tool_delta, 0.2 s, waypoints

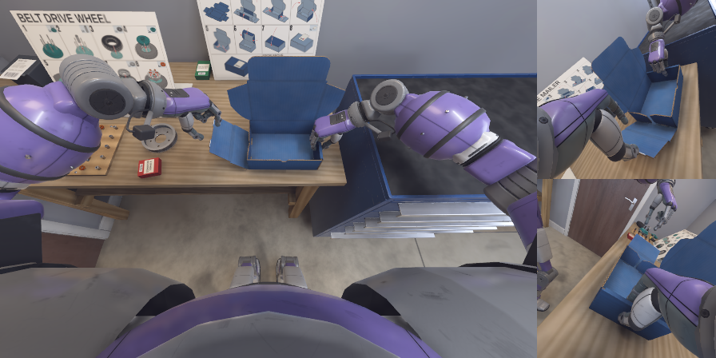R 162 489 332, -7 100 0, -100 -7 7, 0, tips 15 37 124, 16 58 126, 6 43 69, -10 41 62. L -157 373 311, 7 99 7, -71 10 -69, 26, tips 15 -19 124, 15 -75 125, 6 -43 74, -10 -40 66. Base. Head 0 66. Camera 537, 0 91 41, 100 0 0

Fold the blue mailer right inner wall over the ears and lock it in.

R500500501500500500500t500498500i500501500m500501501r500500501 L500500500500500500501t500500500i500500500m500500499r500500500 B500500500
